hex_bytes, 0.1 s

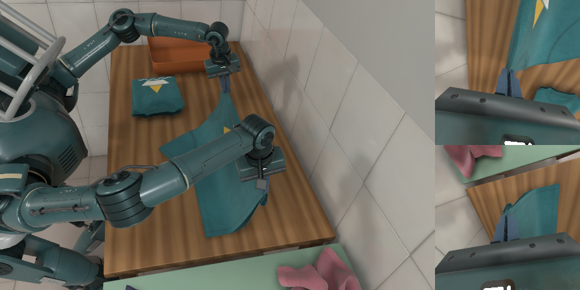R 163 678 536, 23 97 5, -95 23 -19, 3. L 75 680 966, 21 98 5, -96 22 -19, 4. Base. Camera 869, 5 70 71, 100 -6 0

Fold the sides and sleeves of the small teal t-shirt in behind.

8077D67748357FD802FD37FD7D576A8327FE800FDF800800800
